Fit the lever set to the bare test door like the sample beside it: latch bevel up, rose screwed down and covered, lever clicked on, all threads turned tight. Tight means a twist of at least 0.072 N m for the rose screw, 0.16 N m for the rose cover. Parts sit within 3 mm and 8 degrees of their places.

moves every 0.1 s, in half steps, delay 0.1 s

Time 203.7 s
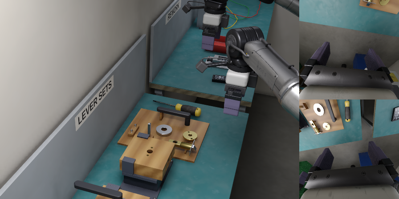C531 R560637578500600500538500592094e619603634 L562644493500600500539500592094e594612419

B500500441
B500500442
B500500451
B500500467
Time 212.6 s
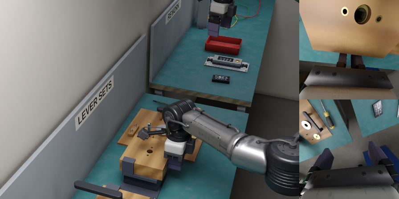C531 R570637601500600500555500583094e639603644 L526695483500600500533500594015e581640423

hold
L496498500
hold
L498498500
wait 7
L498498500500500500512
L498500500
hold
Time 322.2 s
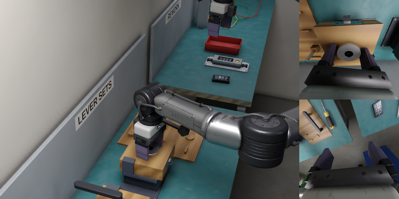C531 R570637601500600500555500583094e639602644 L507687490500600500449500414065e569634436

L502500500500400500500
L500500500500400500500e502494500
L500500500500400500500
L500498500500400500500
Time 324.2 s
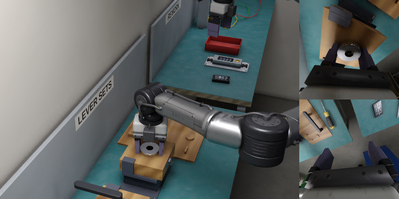C531 R570637601500600500555500583094e639603644 L507687490500600500595500469056e569633436

L500500500500610500500
L500500500500610500500e500498500
L500500500500610500500
L500500500500610500500
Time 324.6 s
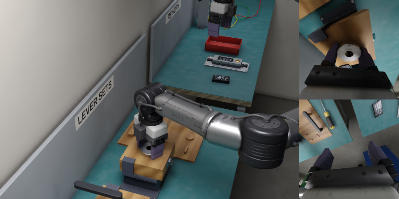C531 R570637601500600500555500583094e639602644 L507687490500600500543500410057e569633436

L500500500500610500500
L500500500500610500500e502494500
L500500500500590500500
L500498500500568500500
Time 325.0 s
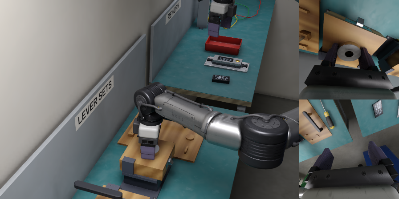C531 R570637601500600500555500583094e639603644 L507687490500600500467500405057e569633436

L498500500500536500500
L498500500500514500500
hold
hold
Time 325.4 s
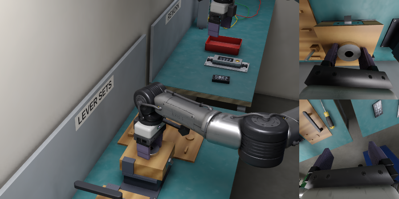C531 R570637601500600500555500583094e639603644 L507687490500600500448500415056e569633436

L500500500500504500510
hold
hold
hold
hold
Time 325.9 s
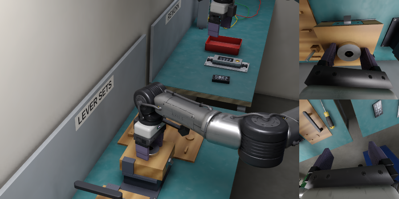C531 R570637601500600500555500583094e639603644 L507687490500600500446500416066e569633436

hold
L500492500500488500500
L500476500500470500500
L500464500500454500460
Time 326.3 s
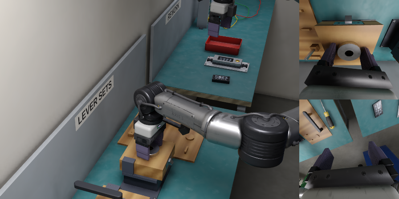C531 R570637601500600500555500583094e639603644 L507684490500600500455500411066e569633436

L500464504500442500460
L499474512500430500460
L499488524500418500500e491490513
L500498530500408500464e489486517
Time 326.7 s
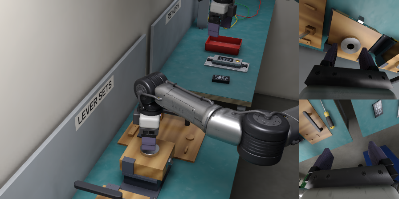C531 R570637601500600500555500583094e639603644 L507679492500600500505500400050e568631438

L500500532500404500500
L500500532500402500500
L502500532500402500500
L500500532500402500500e487490521
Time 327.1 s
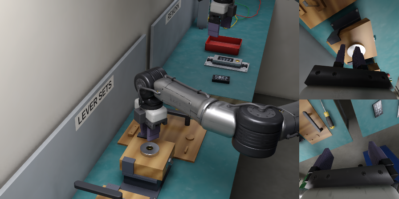C531 R570637601500600500555500583094e639603644 L507679499500600500570500429023e565630442

L500500534500402500500e487484523
L500500536500402500500
L500500542500402500500
L501500550500402500500
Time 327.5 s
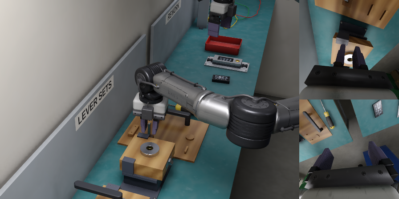C531 R570637601500600500555500583094e639603644 L507679507500600500600500494023e562627447

L499500558500402500500e480484541
L499500560500402500500e480484543
L499500560500402500500e480486545
L501502558500404500500e482486545
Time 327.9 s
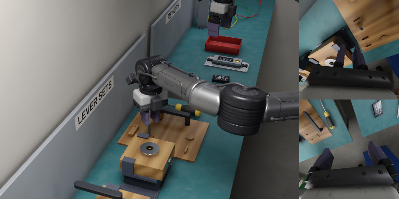C531 R570637601500600500555500583094e639603644 L507679520500600500578500562023e558624456

L501506558500408500500e483490547
L500516546500426500500e486498537
L501532526500458500500e491506521
L500532508500482500500
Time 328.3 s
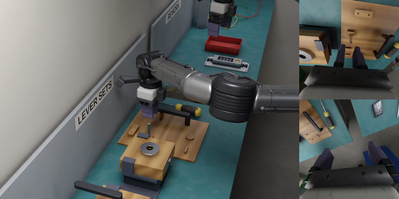C531 R570637601500600500555500583094e639602644 L508683530500600500537500593023e555624464

hold
hold
hold
hold
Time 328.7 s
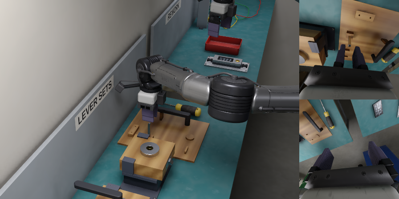C531 R570637601500600500555500583094e639603644 L508685530500600499534500594023e554624465

L500516502502500500497
L500530502
L498534500
L498530500
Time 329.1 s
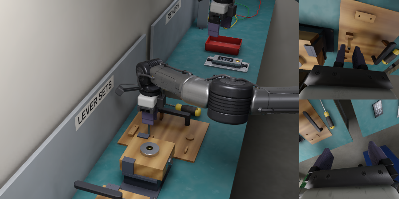C531 R570637601500600500555500583094e639603644 L507690530500600500534500594022e554627465

L500524500
L502518500
hold
hold
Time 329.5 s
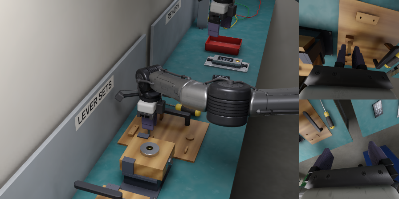C531 R570637601500600500555500583094e639603644 L508694530500600500534500594020e554628465

L498500500500500502481
hold
L500500500
hold
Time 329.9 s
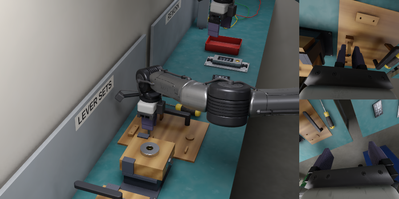C531 R570637601500600500555500583094e639603644 L507694530500600500534500594013e554628465

hold
hold
hold
hold
L500488500
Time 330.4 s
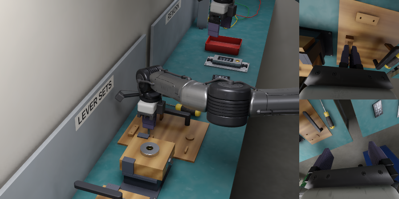C531 R570637601500600500555500583094e639603644 L507694530500600500534500594007e554628465

L500478500
L500472500
L500472500
L500470500e502482502
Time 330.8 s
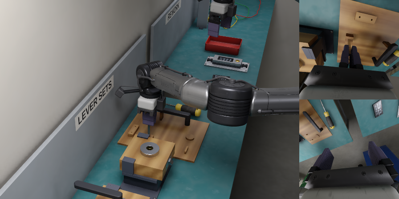C531 R570637601500600500555500583094e639603644 L507688530499600500534500594007e554626464

L500462500
L500440500
L500420498
L499412484
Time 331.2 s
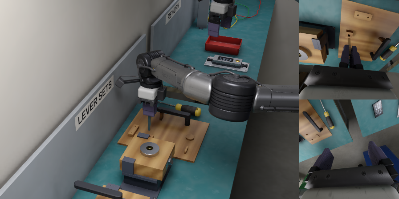C531 R570637601500600500555500583094e639603644 L507676530499600500534500594007e555621464

L500418464
L501448436e523486453
L501478410e529502436
L500496398500498498500e532518428
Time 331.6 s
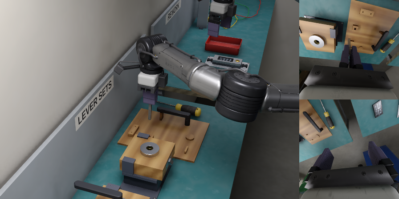C531 R570637601500600500555500583094e639603644 L507664517499600501534500594007e560619454

L500502398e532522432
L501502404
L501502408
L500506430
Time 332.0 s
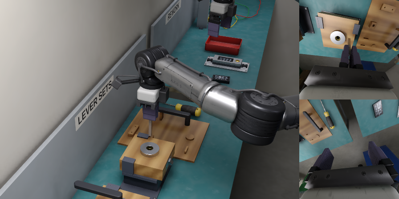C531 R570637601500600500555500583094e639603644 L507664496500600501534499594007e567624440

L500510456498498500500
L499508482
L500504496
hold
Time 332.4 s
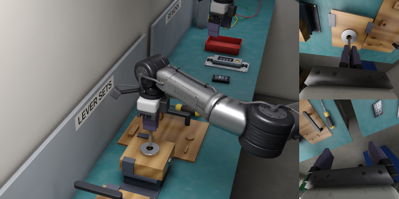C531 R570637601500600500555500583094e639603644 L507666490500600500533500594007e569626437

hold
L498512500
L498522500
L498524500
L500522500
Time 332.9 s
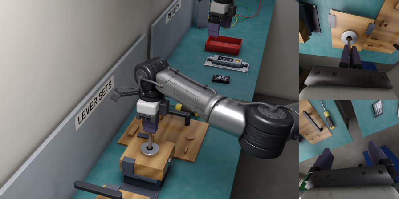C531 R570637601500600500555500583094e639603644 L507669490500600500533500594007e569627437

L500520500
L500520500
L500520500
L500518500
